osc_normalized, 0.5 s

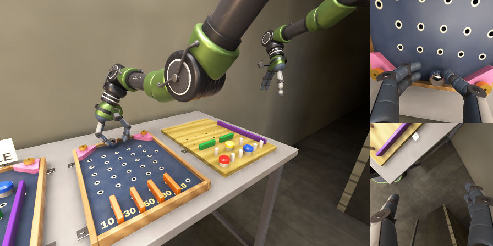R 684 -52 186, 0 0 -100, 100 0 0, 126, tips 0 -75 146, 12 74 147, -12 74 147. L 477 643 37, 4 -7 -100, -54 84 -8, 40, tips 0 29 145, 12 -28 146, -12 -28 146. Base. Camera -128 412 336, 93 -5 -36, -5 -100 0

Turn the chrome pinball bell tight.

[0.010, 0.003, -0.006, 0.000, 0.000, 0.000, -1.00, 0.000, 0.000, 0.000, 0.000, 0.000, 0.000, 0.000, 0.000, 0.000, 0.221, -0.149, -0.009, 0.000, 0.000, 0.000, 0.34, 0.000, -0.007, 0.000, 0.000, 0.000, 0.000, 0.000, 0.000, 0.000, 0.000, 0.003, 0.001]
